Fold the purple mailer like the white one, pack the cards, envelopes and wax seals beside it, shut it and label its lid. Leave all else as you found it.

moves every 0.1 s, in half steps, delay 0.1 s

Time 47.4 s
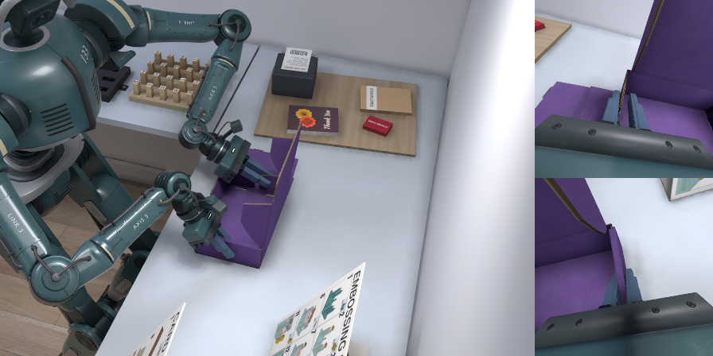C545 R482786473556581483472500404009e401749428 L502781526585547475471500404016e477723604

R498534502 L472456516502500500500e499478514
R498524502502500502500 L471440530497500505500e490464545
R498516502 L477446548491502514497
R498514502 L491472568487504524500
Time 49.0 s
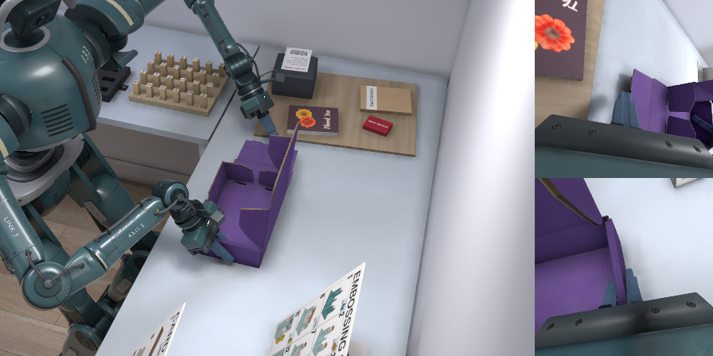C545 R481789473557581491472509404009e397751426 L507786567545571446475452416000e442708647

L500510502
hold
L500502500
hold
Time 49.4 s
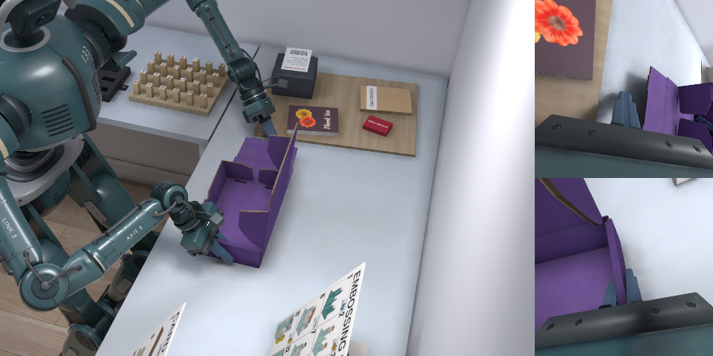C545 R481789473558581492472511405009e396751425 L507790568544571445476450417000e443709646

R498512502500500500490 L500500498
L496500481
L490500463
R498512502496500501500 L489490465
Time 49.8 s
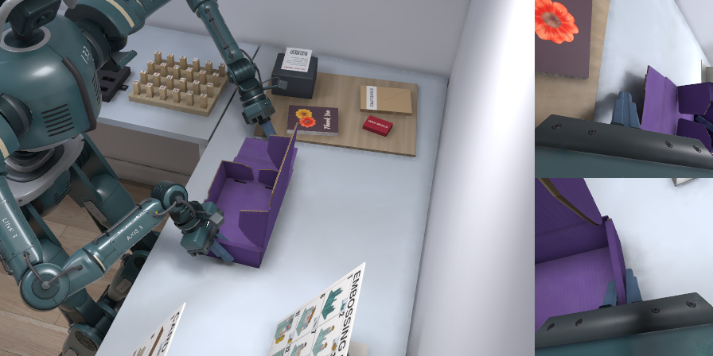C545 R481789473558581492472510405009e396751425 L506790565544571445476450417000e444709646

R500512502491500502500 L496478483
R500512502487500503500 L496462489
R500512502487500503500 L497452487
R498512502491500504500 L495446478
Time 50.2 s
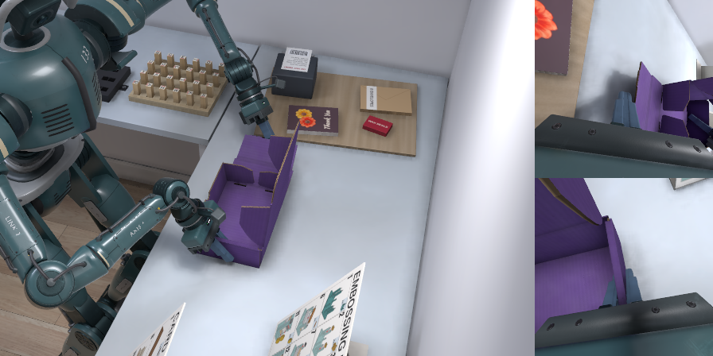C545 R481789474556582487472504404009e398751427 L505784561544571445476450417000e444709645

L492442472500500500514
R498512500 L489444465
L490448461500502500528
L487456454
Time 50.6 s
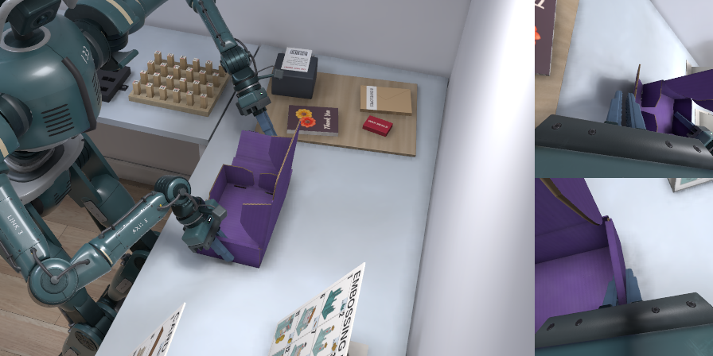C545 R481789474556582485472501404009e400750428 L503773555544571445476450417014e443707646

L487462448498500502524
L483472439
L483482437500500500522e547500471
R498512500 L484494443498500500500e545498473
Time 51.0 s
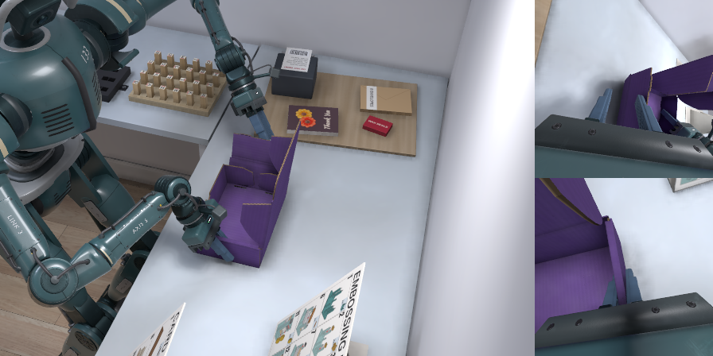C545 R481789474555582485472501404009e400750428 L500765544543571444476450417046e448708643

L486502452496500501500
L487512454493502503500
L486520452491502502500
L486534452491500502500
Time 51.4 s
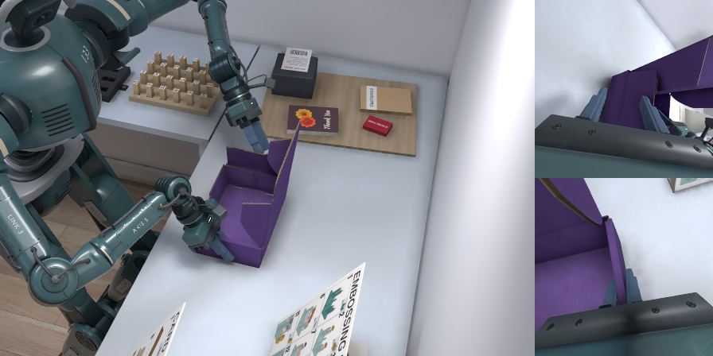C545 R481789474555582484472500404009e400750428 L497766534543569442476447419058e456708637

L486542452491500504500
L490544463500500502500
L493540474508502500500
L497536485515502497500
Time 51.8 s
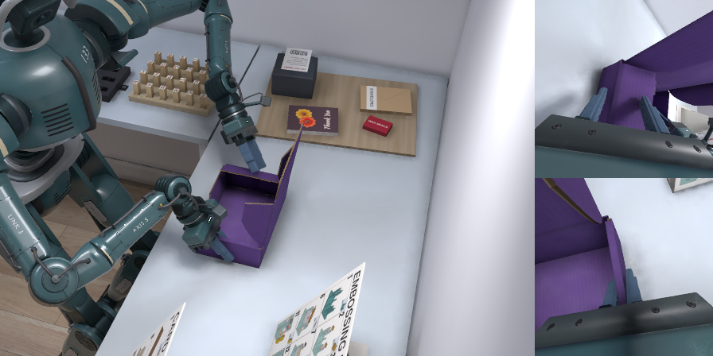C545 R481789474555582484472500404009e400750428 L495773526543567440477444421058e462712631

L498532491522500495500e530502466
L499530496528500492497
L499528496535500491494
L500530500539500490500
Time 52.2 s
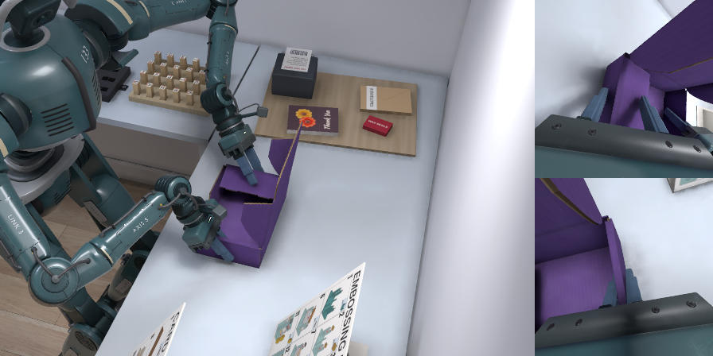C545 R481789474555582484472500404009e400750428 L494779524546574451474458413053e469713623

L500530498539500490492
L502528500535500491500
L500526500530500494490
L501524504528500494490
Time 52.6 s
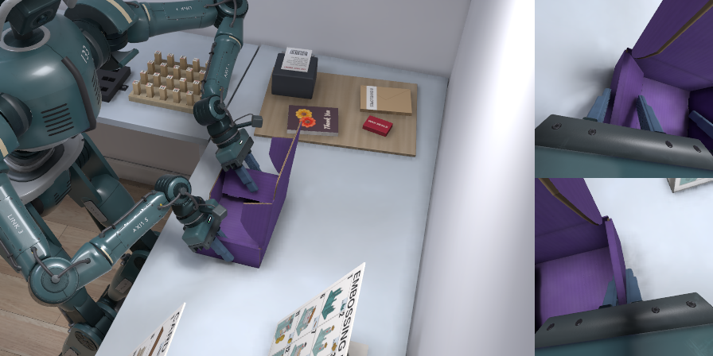C545 R481789474555582484472500404009e400750428 L494783525552580471472484405043e475714612

L502520502526502493490e519500453
L501516504517502498490
L501508504506500501490
L503504507500500502490
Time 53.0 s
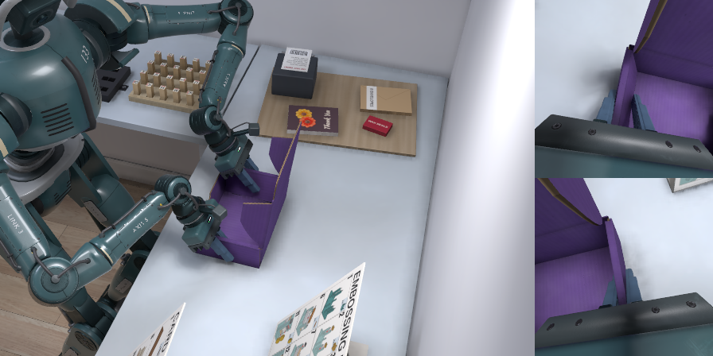C545 R481789474555582484472500404009e400750428 L495785526556581484472501404026e479714604

L503498507500500502490
L502496509500500502490
L502496509500500500491
R498512500500500500500 L503498505502500500492
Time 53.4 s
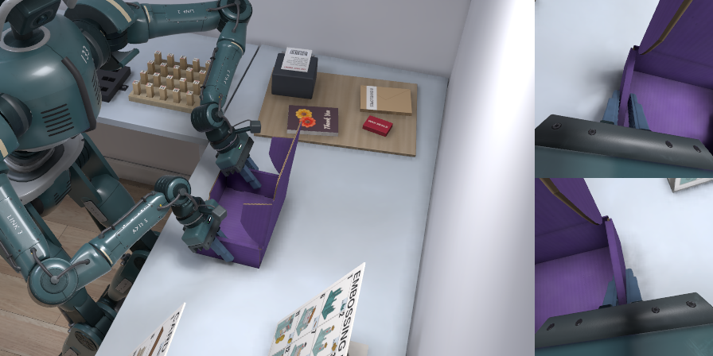C545 R481789474555582485472501404009e400750428 L495785528555582483472499404015e478713606

L503500503502500500493
L502500500502500498494
L502500500502500498495
L500498498500500500495
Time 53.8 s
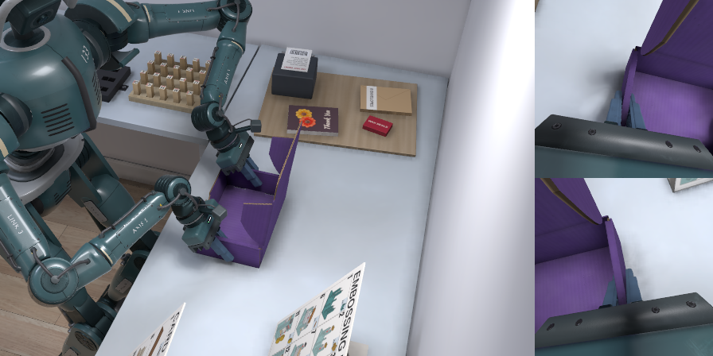C545 R481789474555582484472501404009e400750428 L495785528555582484472500404009e478713607

L500500498
R498512500500500500506 L500502498498500500506
L496518499
R502512498 L496536499
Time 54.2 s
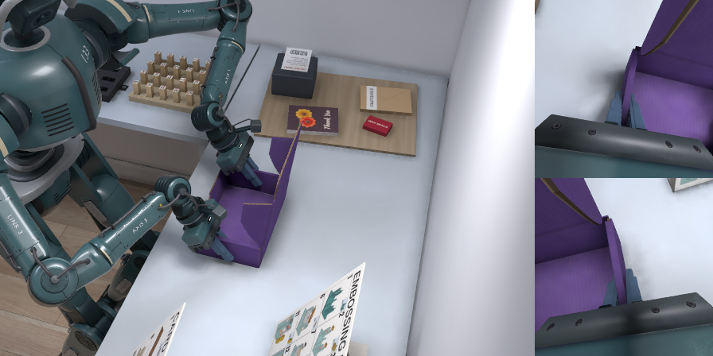C545 R481789474555582484472500404009e400750428 L495785528555582484472500404009e478713607

R531512490502504500500e515494507 L531534488500502500506
R564512479502510500500e531490519 L573530477501508504500e508498481
R577512476500512500506e537490527 L593518469499512504500e508488481
R562514481500510500500e529494525 L575514475500510502500
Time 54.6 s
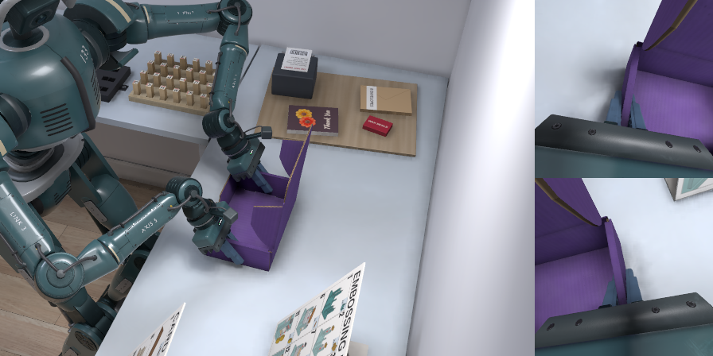C545 R489789471554582482469501405009e403749429 L505788525555582482469500405010e479714605

R535514489 L544520485
R515518497498502500500 L520530492
R504522501 L505536497
R502528502500498500500 L500536498
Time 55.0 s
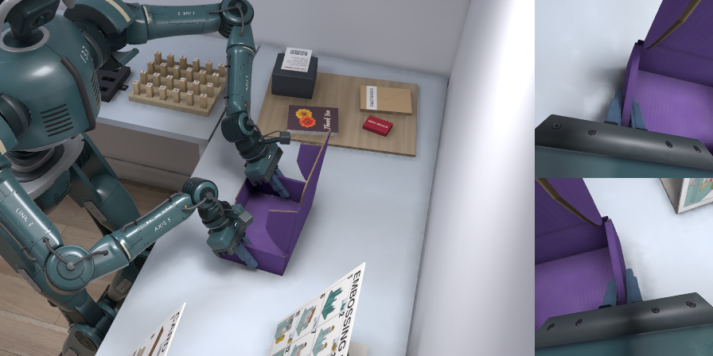C545 R495789469554582480466500406009e407747433 L512789523555581481466500406010e480713602

R502530502 L500536500
hold
R502530502
hold
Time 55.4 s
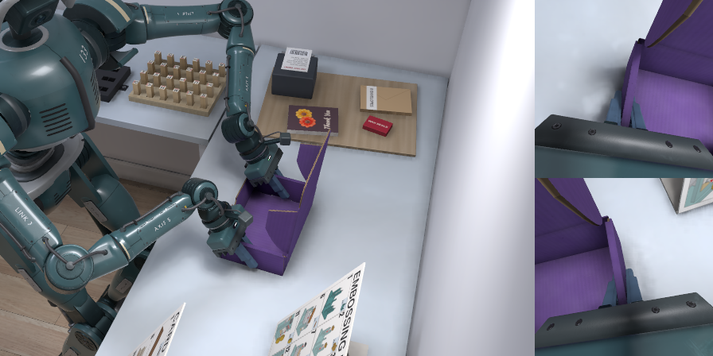C545 R495789469554582480466500406009e407747433 L512790523554582481466500406010e480714602

hold
hold
hold
hold
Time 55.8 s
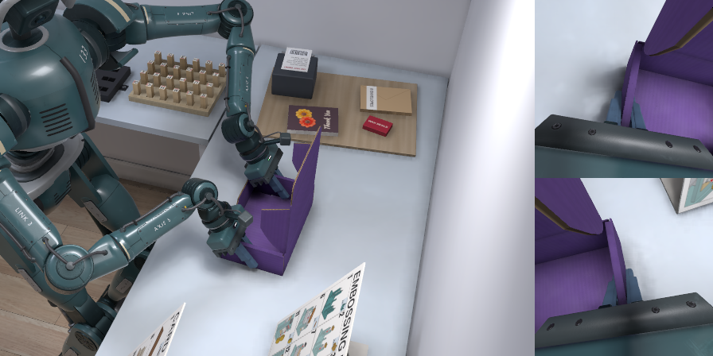C545 R495789469554582480466500406009e407747433 L512790523554582481467500406010e480714602

R502530502500500500513 L500532498500502500513
hold
hold
R502526500
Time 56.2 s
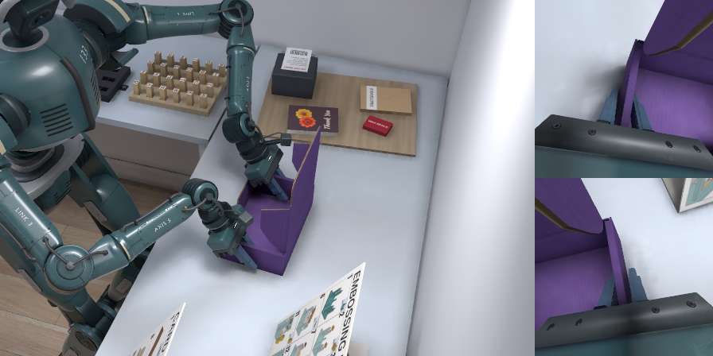C545 R495789470554582481467500406022e407747433 L512790523553583480466500406023e480714602

R502518498 L504522501
R502504498 L504508501
R498480500 L500484502
R489448504 L490450506
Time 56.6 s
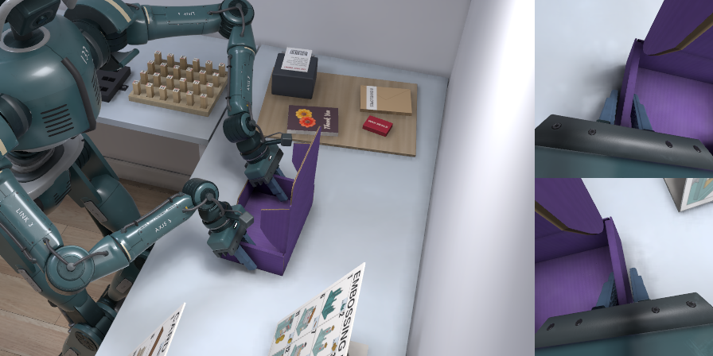C545 R495789470553583482467500406022e407747433 L512790523552583480465500406023e480714602

R483436504 L484436507e496468520
R485456503 L487456505
R494486499
R500500500 L500500500
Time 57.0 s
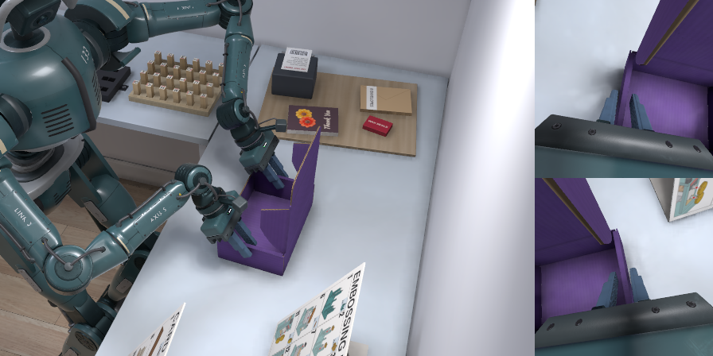C545 R492779471554582481466500406022e408745431 L510780524554582480466500406023e479709605

hold
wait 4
L500502500
R500502500
hold
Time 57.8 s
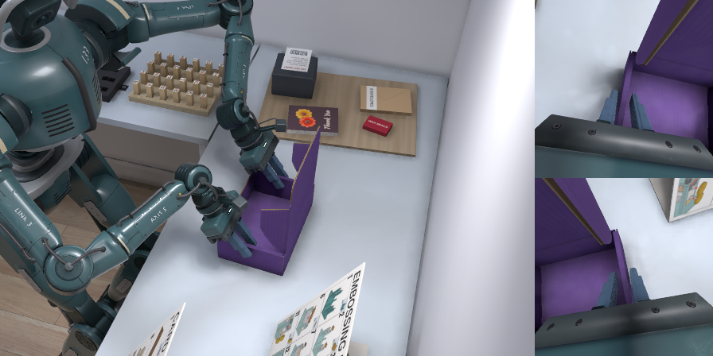C545 R492779471554582480466500406022e408745431 L510780524554582481466500406023e479709605

R500502500 L500502500
hold
R498498502 L500498502500500502540
R486466499e501484488 L493466515499500506540
R468432495502502502500e499472477 L489434532500500510540
R444430475503506503500e481476463 L504438556502498521540
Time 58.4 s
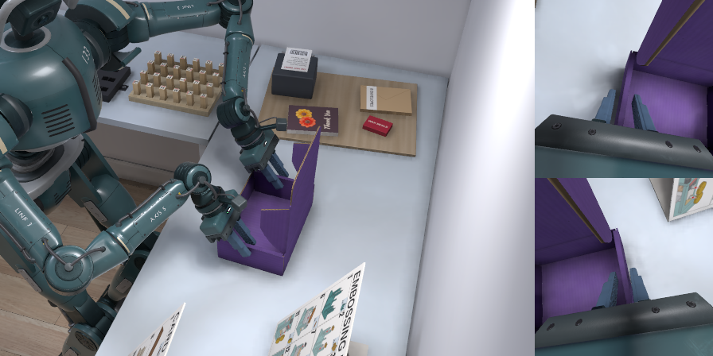C545 R491777471554582480466500406022e408744430 L509778525553583480466499406035e478708607

R426456455503510503478e458490450 L528470576503498531540
R420480437503512503500 L551500583502498537540
R416490433503512503500 L558520582502500537540
R415496428505512505500 L549542583502500537539
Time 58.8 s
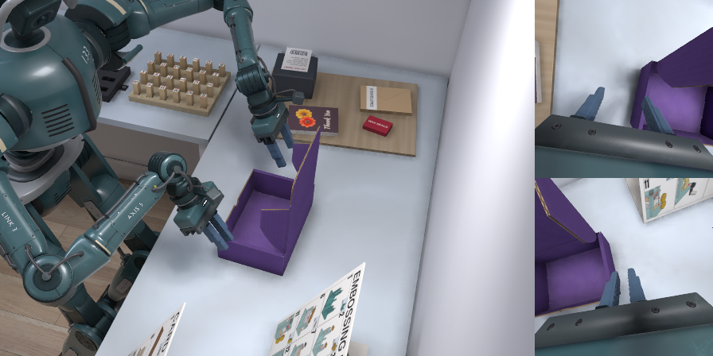C545 R478766463552583480461502408011e400741421 L514770539536592482468494406071e472703619

R415496428505510505500 L536556580502500535500
R417498429503510505500 L519542551501500525500
R417496431503512503500e404476452 L506518520
R415496428505512503500
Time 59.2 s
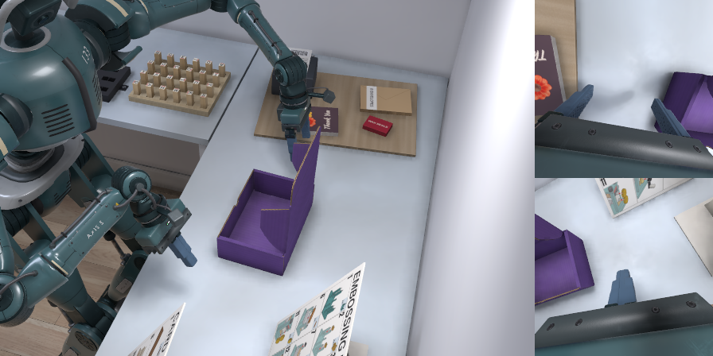C545 R460765449548585479454503411000e383740410 L522779553513598483470487405107e471706621

R420496433505510503500
R448498456502508502500
R480500481500504502500
R498500498
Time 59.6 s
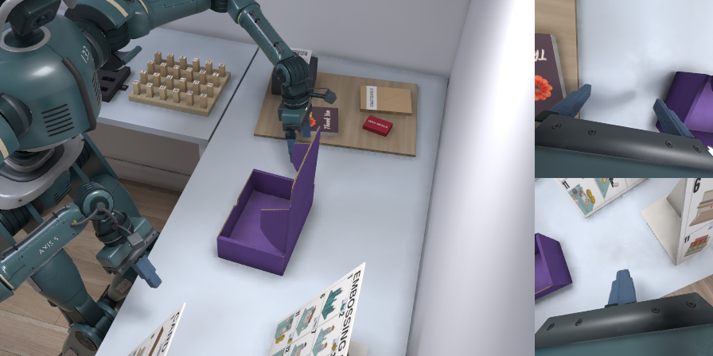C545 R445764436545586478448505415000e363733402 L522779554513598483470487405110e471706621

hold
hold
hold
B500501501
B502502505
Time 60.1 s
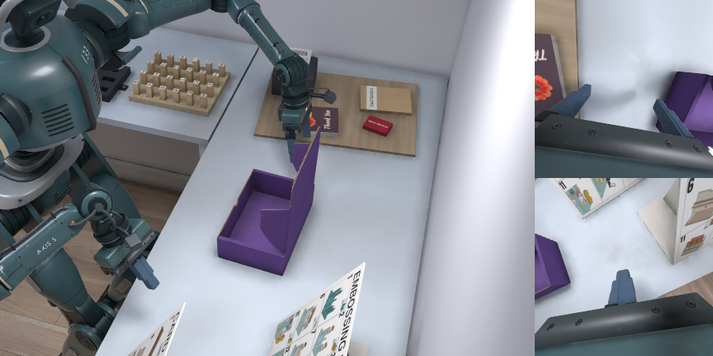C545 R445764435545586477448505415000e363733402 L522779554513598483470487405110e471706621

B504504509
B505505511
B504505509
hold
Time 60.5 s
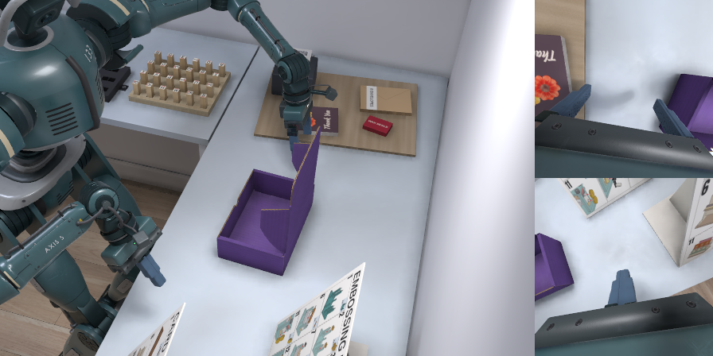C545 R449764438545586478449505414000e368733403 L523779557513598483472487405110e471706624

hold
hold
hold
hold
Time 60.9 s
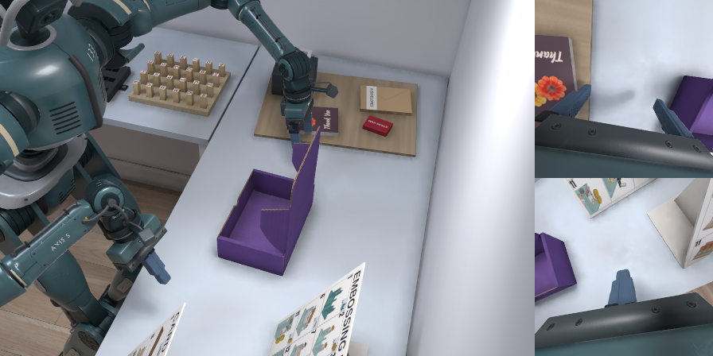C545 R450764439545586479450505414000e370733403 L523779559514598483473487405110e470706625

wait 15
B500501501
B499506508
B497514520
B495522531
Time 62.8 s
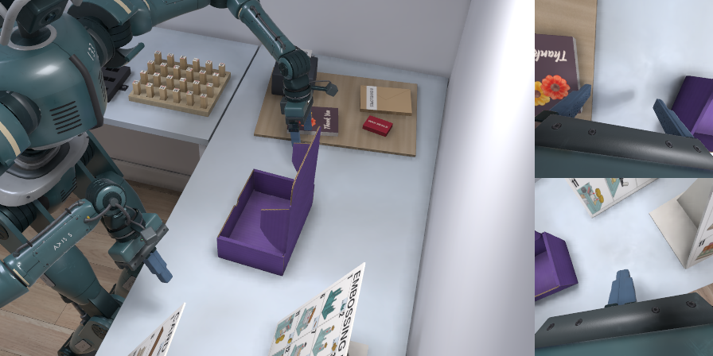C545 R452764441546586479451505413000e371733404 L523779562514598484474488404110e470706626

B495525536
B495524534
B496517524
B498508511
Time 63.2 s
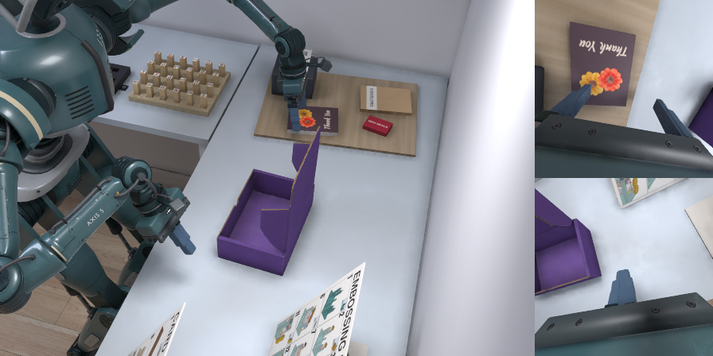C545 R462764459547586484460505409000e385733414 L522780587515598485483487402110e463706645

hold
hold
hold
hold
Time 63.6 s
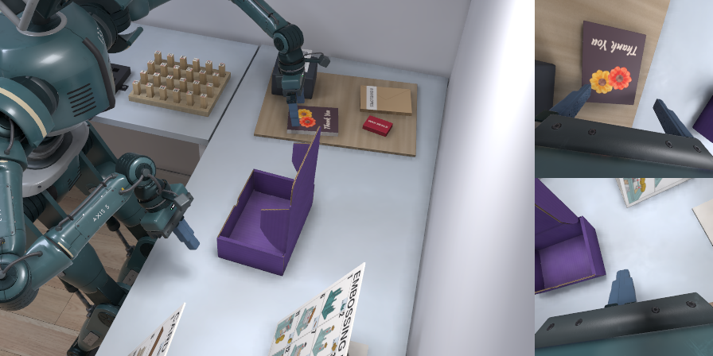C545 R463764461548586484461505408000e387733416 L521779589515598485484487402110e461706648

hold
hold
L522508511500496500500
L544518524500490500500
L555524530500488500500
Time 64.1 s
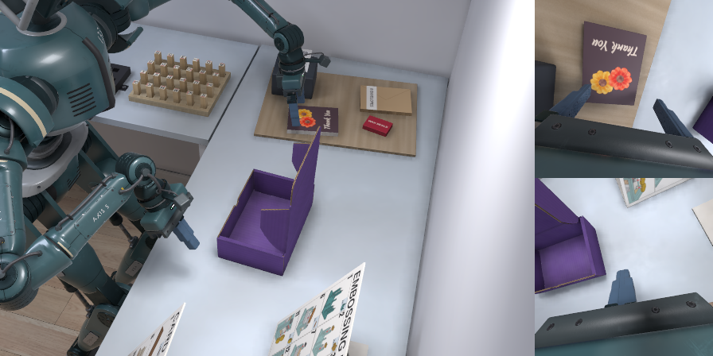C545 R463764461548586484461505408000e387733416 L523780590516598485485487402110e461706648

L551524528500490500500
L531528517502494500500
L513532505
L501524494
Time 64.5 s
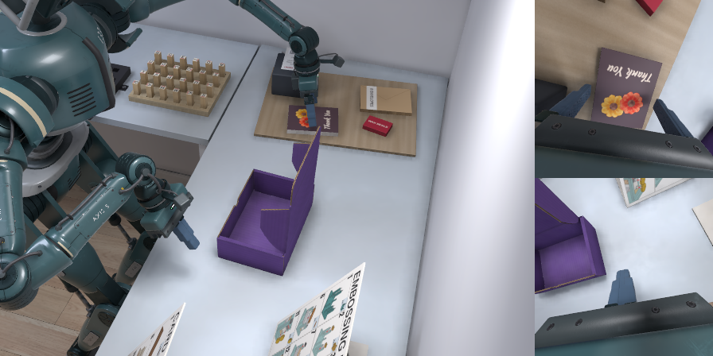C545 R463764461548586484461505408000e387733416 L532785595516598487492488401110e465708644

L499510487
L497506487506500499500
L498510491513500499500
L501512496517500498500
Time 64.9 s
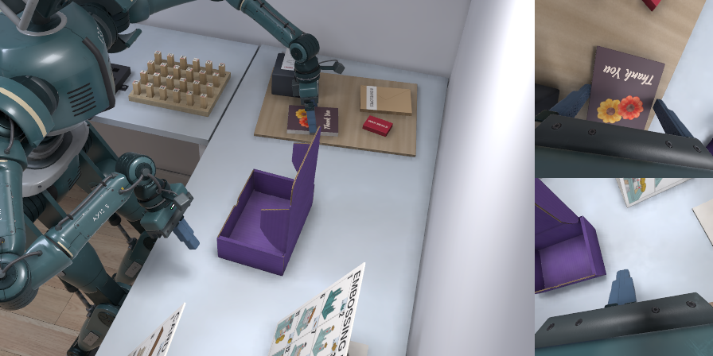C545 R463764461548586484461505408000e387733416 L532789594516598489492490401110e466710642

L500512498515500499500
L500508498508500500500
hold
L500504498500500500500
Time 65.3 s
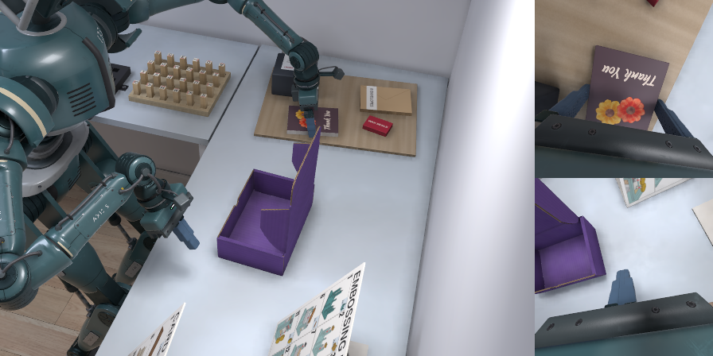C545 R463764461548586484461505408000e387733416 L532790593517599499492500400110e468709638

L500504500500500500494
hold
hold
hold
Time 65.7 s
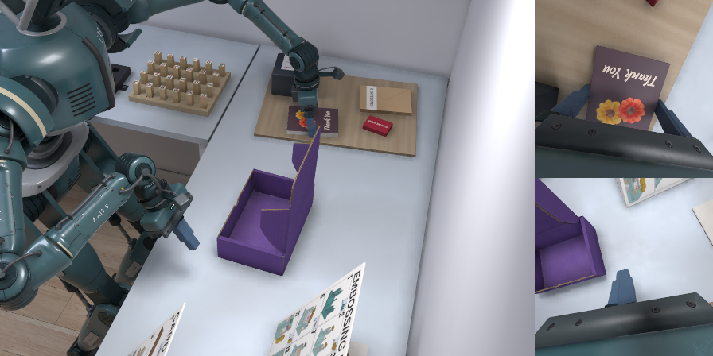C545 R463764461548586484461505408000e387733416 L532790593517598499492500400108e469709638

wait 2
L500478500500500500504
L500448500e496472509
L500412500
L496398499
L492398490500506500500
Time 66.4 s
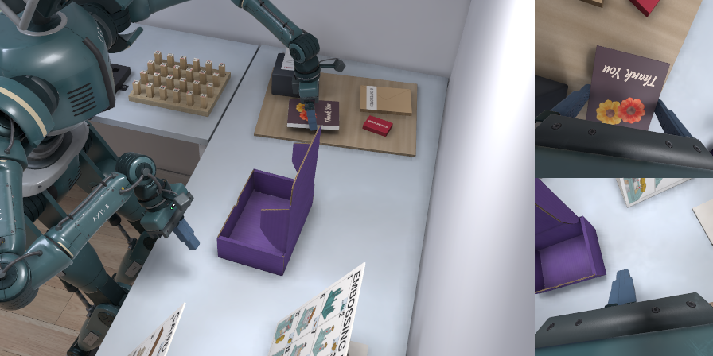C545 R463764461548586484461505408000e387733416 L532781593517598499492500400108e468705640

L483416476500516500500
L470450459500526500500
L463484447500534502500
L458504440500538500500e506494491
